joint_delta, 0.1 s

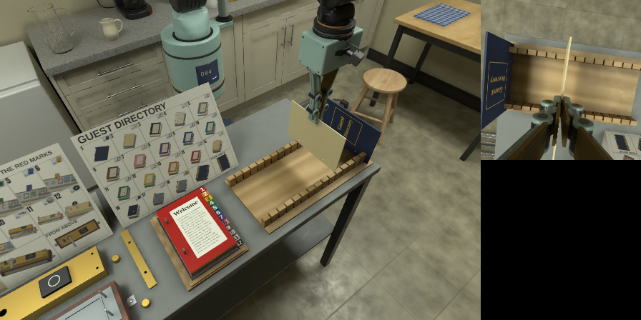R joints 3 40 85 0 56 -3, 892 -52 1086, 0 0 -100, 0 -100 0, 2. Torso joints 155. Base. Camera 1310 -580 1618, -56 36 -74, 57 82 -4

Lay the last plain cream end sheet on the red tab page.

R501500500494500503498
